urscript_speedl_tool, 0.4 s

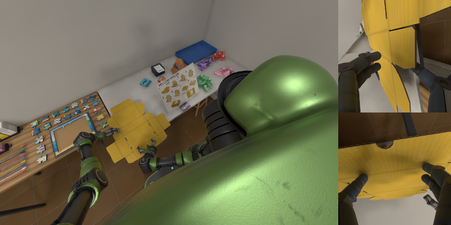R -185 916 238, -47 69 55, -80 -6 -59, 100, tips 0 -59 145, 12 58 147, -12 58 146. L -427 877 330, 70 50 51, -58 81 1, 49, tips 0 34 146, 12 -33 146, -12 -33 146. Base. Camera 925, 0 86 50, 100 0 0

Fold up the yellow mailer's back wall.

speedl(in_tool([0.000, -0.001, 0.000, 0.00, 0.00, 0.00]), a=5) # right
rq_move(54) # right
set_thumb([0.000, 0.000, 0.000]) # right
set_index([0.000, 0.000, 0.000]) # right
set_middle([0.000, 0.000, 0.000]) # right
speedl(in_tool([0.003, -0.047, 0.082, 0.03, 0.09, 0.05]), a=5) # left
rq_move(155) # left
set_thumb([0.000, 0.000, 0.000]) # left
set_index([0.000, 0.000, 0.000]) # left
set_middle([0.000, 0.000, 0.000]) # left
set_base([0.000, 0.000, 0.000])
